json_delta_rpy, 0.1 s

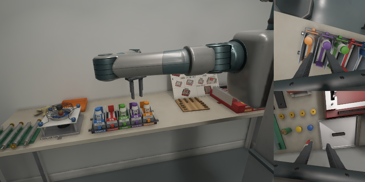R 725 -498 156, 9 -3 -100, 28 96 0, 49. L 428 506 176, 0 0 -100, -38 92 0, 49. Base. Camera -518 655 601, 91 -14 -38, -18 -98 -6

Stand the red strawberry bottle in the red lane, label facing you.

{"right": {"position": {"x": 8.9, "y": -14.1, "z": -2.6}, "rotation": {"roll": 0.0, "pitch": -0.4, "yaw": -1.3}}, "left": {"position": {"x": 5.9, "y": 9.2, "z": -6.9}, "rotation": {"roll": -0.1, "pitch": -0.2, "yaw": 1.6}}}
